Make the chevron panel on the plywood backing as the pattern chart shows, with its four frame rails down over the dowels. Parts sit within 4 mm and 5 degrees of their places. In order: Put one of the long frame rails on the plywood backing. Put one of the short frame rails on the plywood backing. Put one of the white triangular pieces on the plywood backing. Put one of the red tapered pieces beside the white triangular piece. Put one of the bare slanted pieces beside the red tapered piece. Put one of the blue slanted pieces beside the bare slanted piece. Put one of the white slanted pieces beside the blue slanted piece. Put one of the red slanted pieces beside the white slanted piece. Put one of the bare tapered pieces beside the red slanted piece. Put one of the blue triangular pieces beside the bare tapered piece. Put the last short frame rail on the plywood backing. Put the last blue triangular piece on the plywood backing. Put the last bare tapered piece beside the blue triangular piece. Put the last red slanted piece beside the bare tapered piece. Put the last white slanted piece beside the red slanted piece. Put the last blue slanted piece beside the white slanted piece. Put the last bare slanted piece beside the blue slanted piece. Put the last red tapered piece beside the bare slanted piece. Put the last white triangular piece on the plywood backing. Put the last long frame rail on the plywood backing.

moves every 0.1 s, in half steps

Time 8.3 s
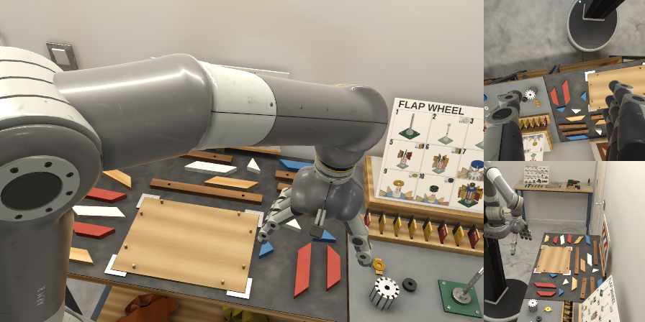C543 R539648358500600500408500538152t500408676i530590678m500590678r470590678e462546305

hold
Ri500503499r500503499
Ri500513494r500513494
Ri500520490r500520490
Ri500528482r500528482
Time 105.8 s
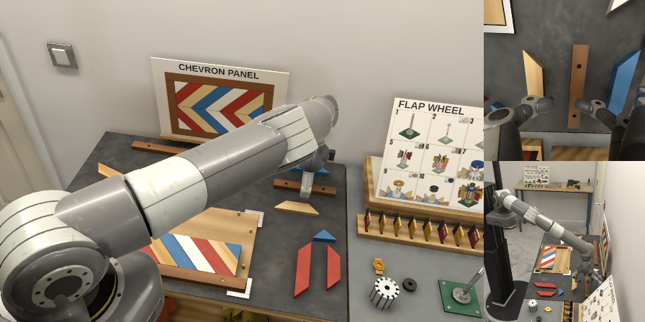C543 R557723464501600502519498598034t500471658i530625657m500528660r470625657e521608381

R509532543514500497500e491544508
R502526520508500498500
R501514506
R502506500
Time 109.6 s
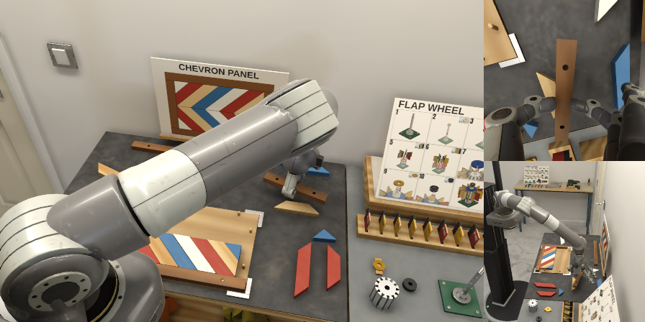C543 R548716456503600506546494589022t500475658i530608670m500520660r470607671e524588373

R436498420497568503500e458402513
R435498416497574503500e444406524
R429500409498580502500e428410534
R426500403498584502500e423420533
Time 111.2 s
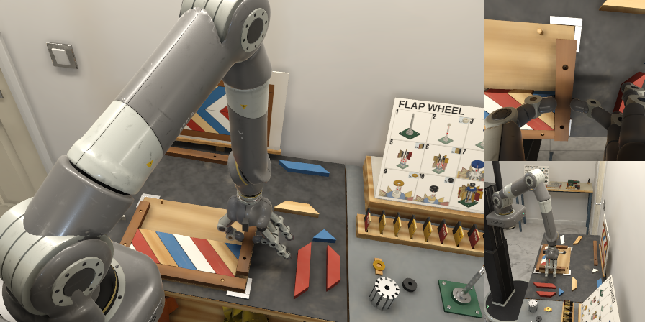C543 R512722409503600499599497483022t500475658i530608670m500520660r470607671e497558386

R500508500
R502510498500502502500
R500510498
R498508498
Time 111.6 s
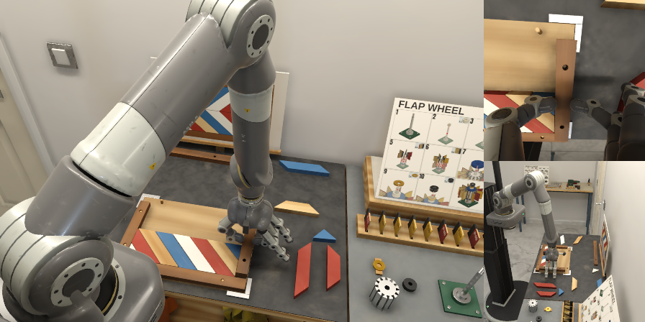C543 R512724409501600499598499482022t500475658i530608670m500520660r470607671e499559385

R498506500
R500504500
R500506498502500500500
R500508498
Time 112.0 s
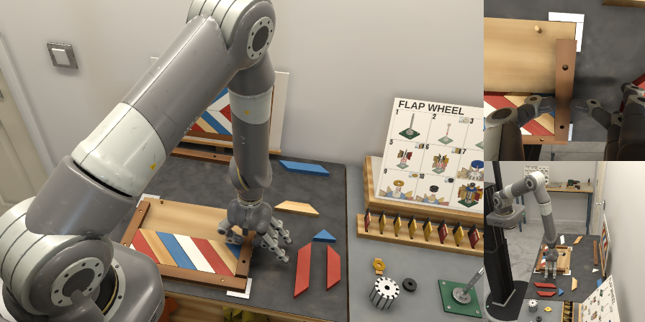C543 R512725409501600500598499482022t500475658i530608670m500520660r470607671e499561386

R500510500
R500510500
R500508500
R500504500
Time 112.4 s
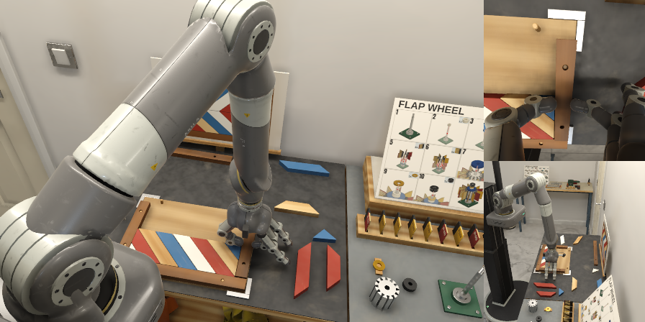C543 R512727409501600500598499482022t500475658i530608670m500520660r470607671e500562387

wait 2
Rm500498499r500504498
Rt500501500m500499500r500501500
Rt500498500m500501500
Rt500497500m500503500
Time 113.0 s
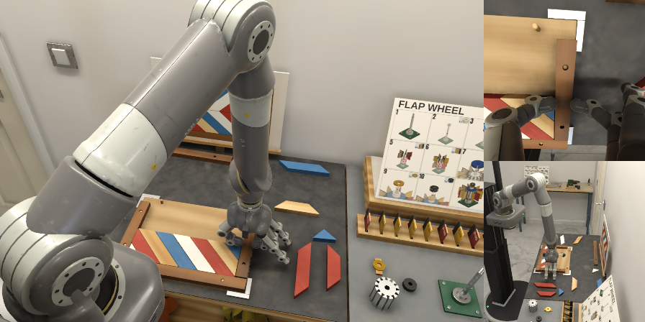C543 R512727409502600500598499482022t500475658i530608670m500520660r470609669e500562387

Rt500495500m500505500
Rt500493500i500508494m500509500r500509494
Rt500495500i500512491r500507495
Ri500514490r500513490
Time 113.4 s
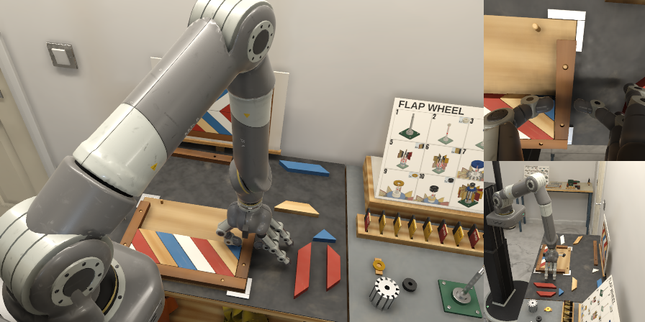C543 R512727409502600500598499482033t500470658i530611668m500526660r470609669e500562387

Ri500510492r500508494
Ri500506495r500507494
Rr500505496
Ri500502498r500505496
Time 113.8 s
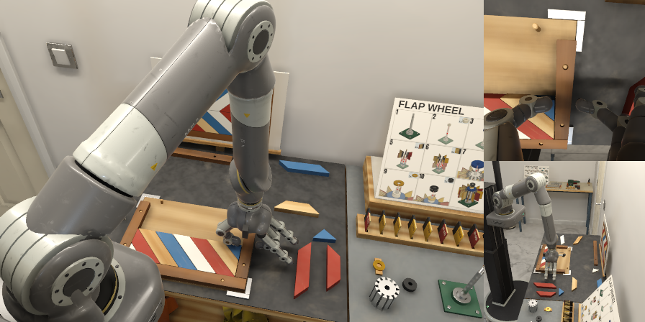C543 R512727409502600500598499482039t500468658i530623658m500530660r470616664e500562387

R504488501500502500500
R515466503500508498500r500505496
R543454509500526498500r500505496
R582464521498558500500
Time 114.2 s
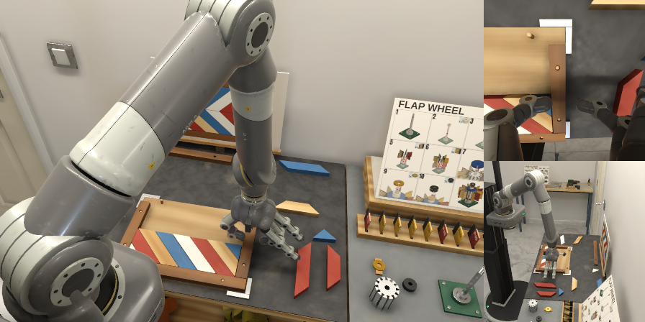C543 R514722410503600500597497477039t500468658i530624657m500530660r470621660e500558384

R612480527498584500500
R617494528498594498500
R610500527498596498500e522540509
R608500528497598497500e521548514
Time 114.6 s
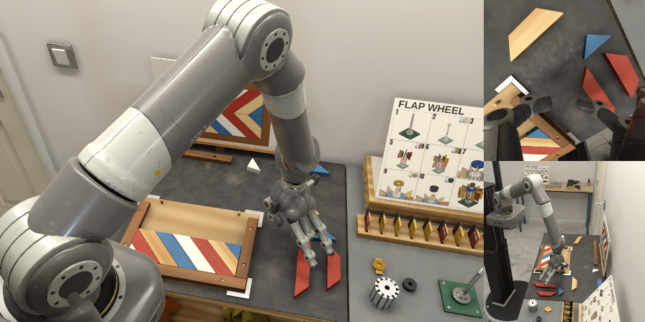C543 R541719416501600496556496417039t500468658i530624657m500530660r470625657e506564383

R612506525497592497500e521560520
R608518526500580498500
R587530522500560498500
R552536513500532498500
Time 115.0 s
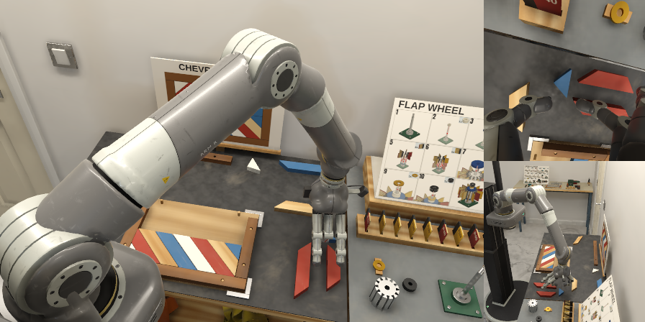C543 R564722421499600494496494400039t500468658i530624657m500530660r470625657e511580387

R524534505500512498500
R508522500
R502510502
hold
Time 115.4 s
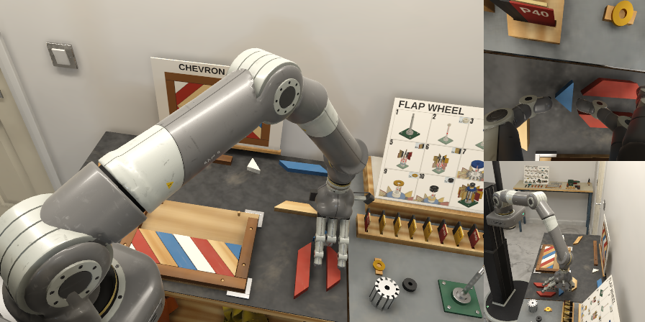C543 R567728422499600493491493401039t500468658i530624657m500530660r470625657e513587388

hold
hold
R498514498t500506500m500495500
R495524497502498498500
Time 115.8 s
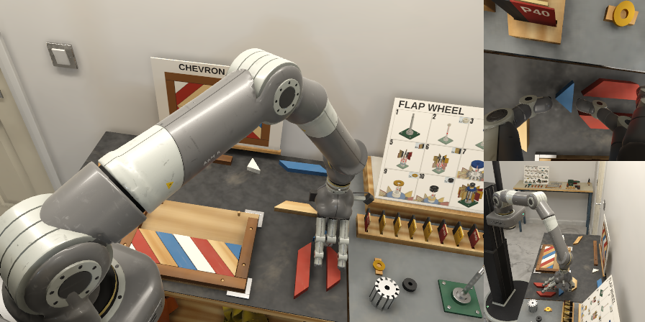C543 R567729422499600494491494401037t500468658i530624657m500529660r470625657e513587388

R498518498m500495500
R500504500t500503500m500495500
Rt500502500m500495500
Rt500502500m500495500
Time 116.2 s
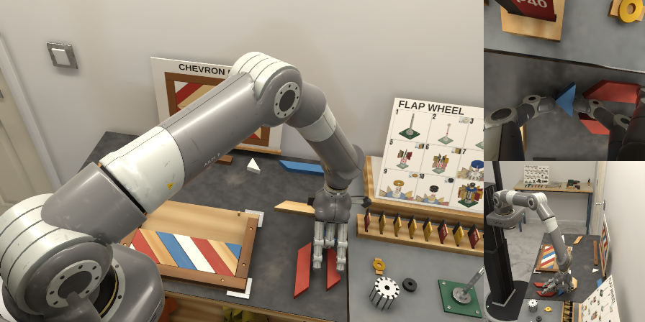C543 R567731422500600494492494401027t500473658i530624657m500524660r470625657e513588388

Rt500499499i500499502m500498499r500498501
Ri500495505m500498498r500495504
Rt500502499i500493506m500496498r500493506
Ri500494505r500494505
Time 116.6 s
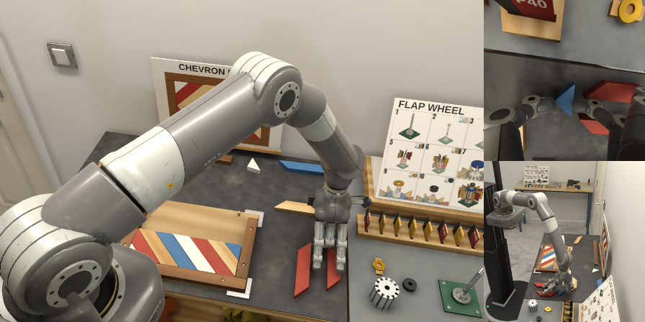C543 R567731422500600494492494401027t500472658i530621660m500522660r470621660e513588388

R500496500r500493505
R500472500i500496503r500494505
R494444499500492500500i500496503r500494504
R471436496500462500500i500496503
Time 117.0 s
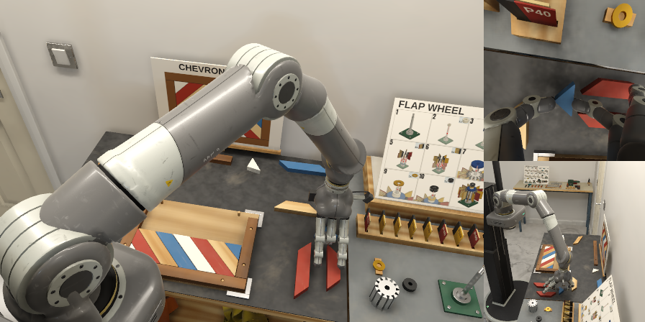C543 R566725422501600495494495400027t500473658i530616664m500523660r470614666e511582387

R445444493500430502500i500497502r500498501
R439466493500414502500e490436473
R441486492500406500500i500498501r500500501e498456474
R445496491498404500500i500497501r500499500e501468475
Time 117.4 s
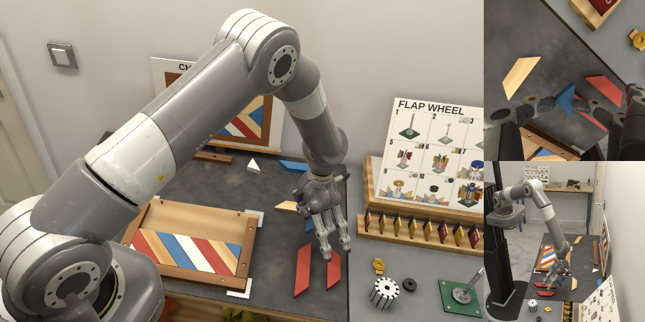C543 R554717420504600497555495416027t500473658i530612667m500523660r470612667e509568382

R445498493498404502500
R447500493499406504500i500499501r500504497
R452500494501406504500
R456500493500406502500
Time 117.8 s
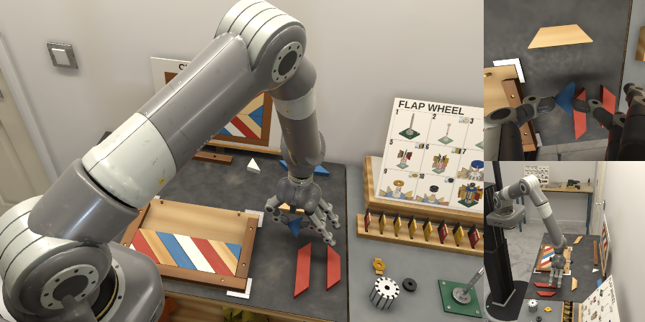C543 R542717419504600499597496477027t500473658i530611667m500523660r470612667e510563377

R456498493500404502500
R454500494500404502500
R454500494498404502500e515494476
R454500494498404502500e515496476
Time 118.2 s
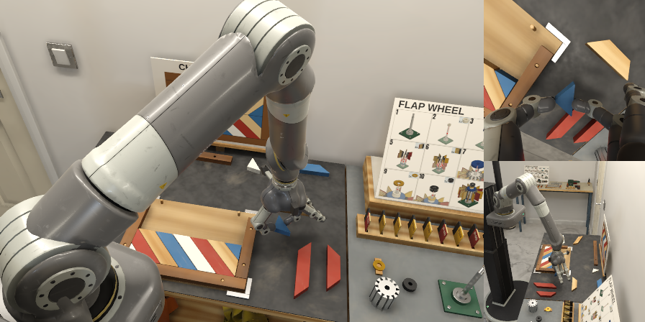C543 R532716418503600502586496550026t500473658i530611668m500523660r470616664e512561372

R454500496500406502500e514498479
R452500496500406502500e512500481
R452500494498404500500e511500483
R447502493498404500500e508502490
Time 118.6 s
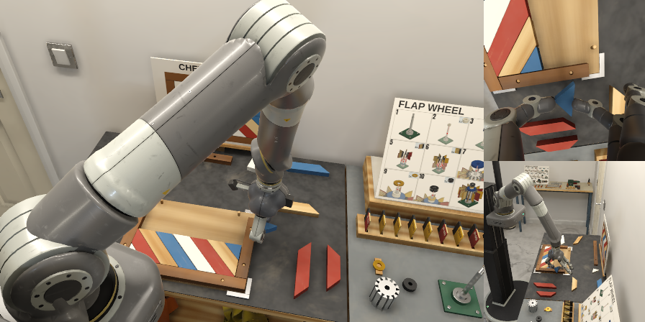C543 R521716416501600503528497596026t500473658i530611668m500523660r470616664e514560368

R445504493498406502500e505502495
R443506494498410502500e500504502
R443510494500418500500e496506511
R454516496500438500500e496510517
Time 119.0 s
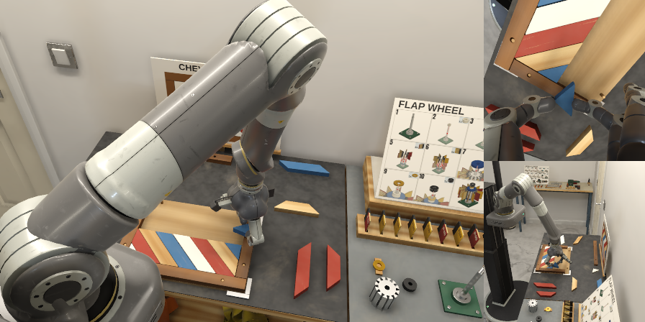C543 R509718415498600502459497591026t500473658i530611668m500523660r470616664e514561369

R468522495500460500500e496514519
R483520497500482500500e499514515
R496512499500496500500e500510510
R502506500e501504504
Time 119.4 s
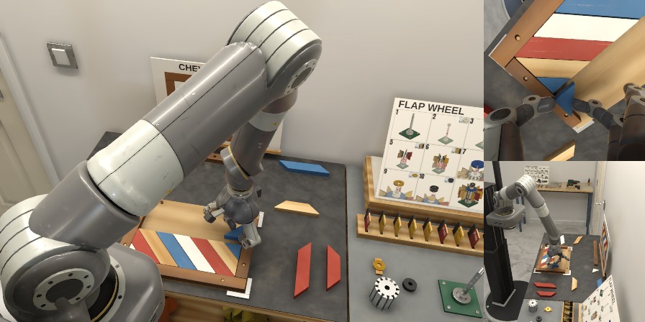C543 R504722414498600501443498582026t500473658i530611668m500523660r470616664e514563372

R500502500e500502500
hold
hold
R502508500500498498500
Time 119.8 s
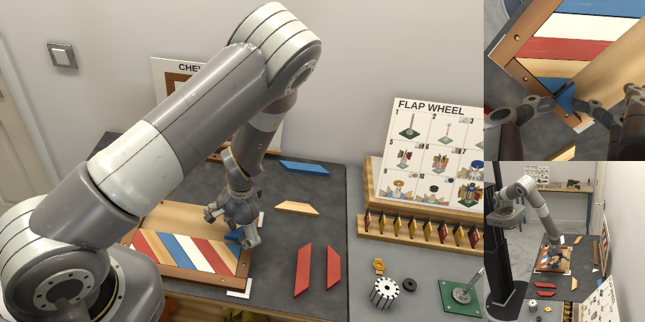C543 R504722415498600502443498582026t500473658i530611668m500523660r470616664e514563372

R502518500
R500520500
R500516500502500500500
R502512498
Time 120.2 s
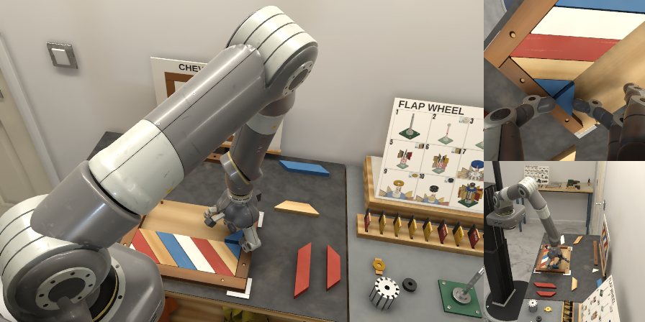C543 R505726415499600502442498582026t500473658i530611668m500523660r470616664e513566375

R501508496
R502504498
R503502497
hold
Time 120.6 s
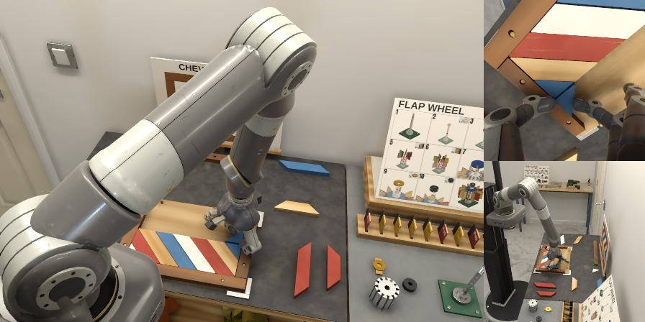C543 R505727414499600502442498582026t500473658i530611668m500523660r470616664e513567376

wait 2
Rt500501499m500498499
Rt500499500m500499500
Rt500498500m500502500
Rt500497500m500503500
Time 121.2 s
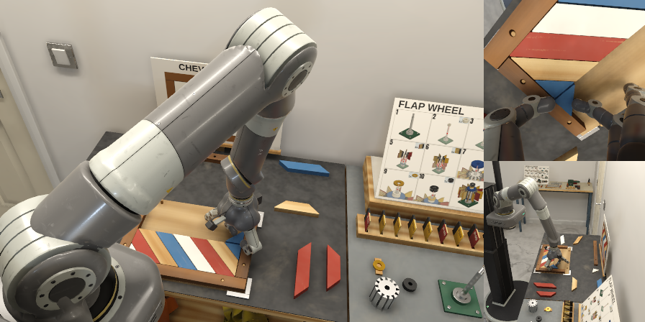C543 R505727414499600502442498582027t500473658i530611668m500523660r470616664e513567376

Rt500494500i500503498m500507500r500501499
Rt500496500i500508494m500506500r500505496
Ri500511492r500506495
Ri500510492r500505496
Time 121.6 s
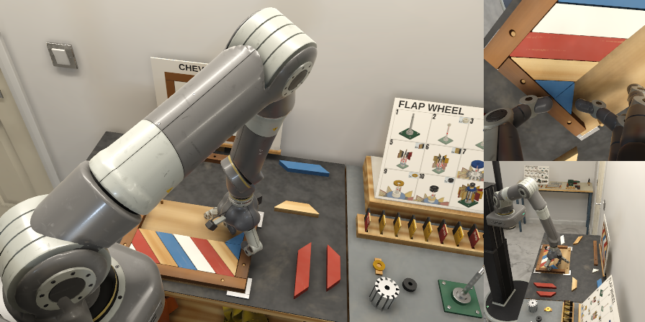C543 R505727414499600502442498582038t500468658i530617663m500529660r470619662e513567376

Ri500507494r500505495
hold
R503486503i500504496r500504497
R510464508500504500500
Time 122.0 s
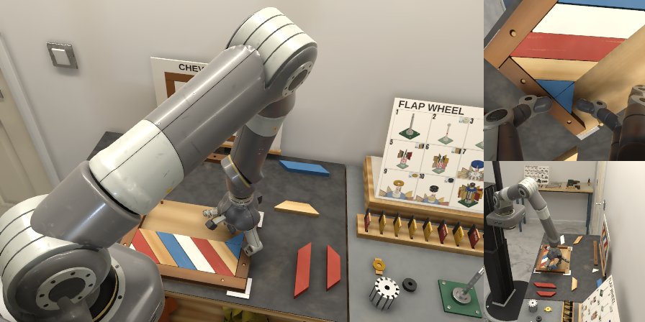C543 R505727414499600502442498582039t500467658i530621661m500530660r470620661e513566375

R534458525500514500500
R568466549500530502500i500503497
R590480567502544502500e539532471
R598492575502554502500e532544489
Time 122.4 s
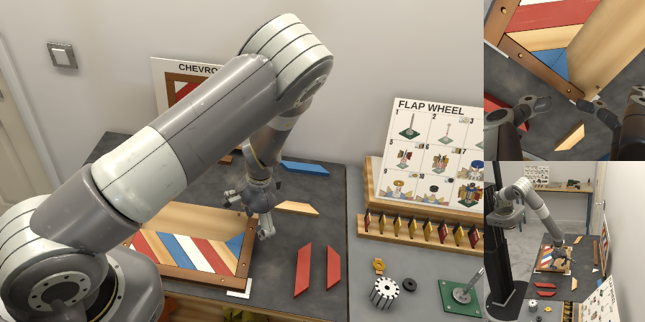C543 R519719424499600503461497592039t500467658i530620661m500530660r470625657e519567368

R598500575502556502500i500503497
R598502575504556499500
R593510570504550499500i500503497
R583522564504542499500i500503497
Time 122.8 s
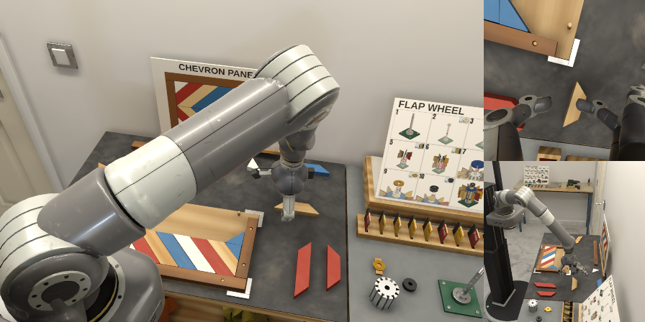C543 R538719439500600504498496600039t500467658i530619662m500530660r470625657e522579371

R563530548503528497500i500506494
R536536527502514498500
R515532511
R505520503
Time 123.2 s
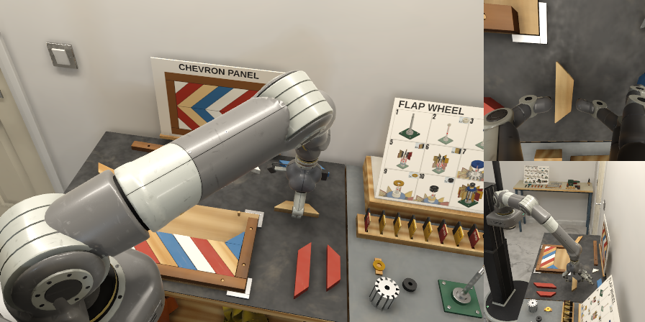C543 R550726447500600505517495598039t500467658i530619662m500530660r470625657e523591376

R500508502
R498502500502500498500
hold
R500500500
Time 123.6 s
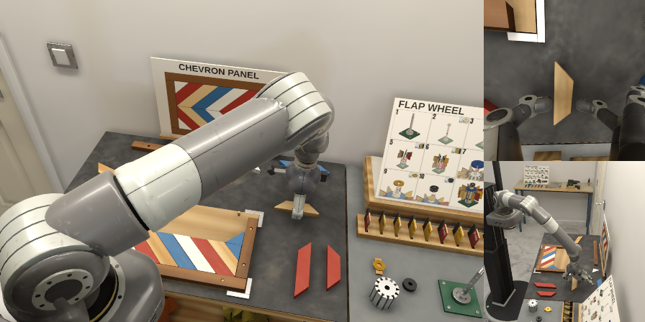C543 R550728448501600506517494598039t500467658i530619662m500530660r470625657e523591376

hold
R500508500t500506500m500495500
R500520498
R500522498500502502500m500495500
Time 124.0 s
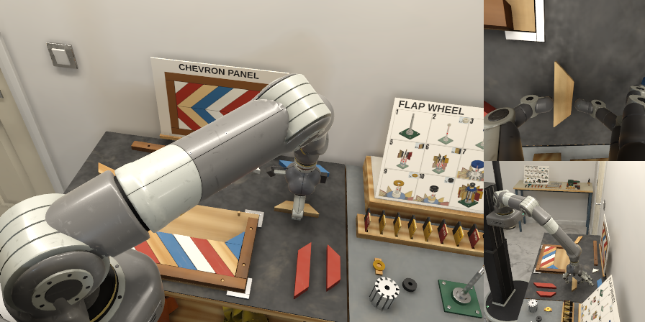C543 R550730448501600506517494598033t500471658i530619662m500527660r470625657e523593377

R500512500t500503500m500495500
R502500500502500500500t500499500m500495500
R500498500i500505495m500499499r500499501
Rt500499499i500503498m500498499r500495505
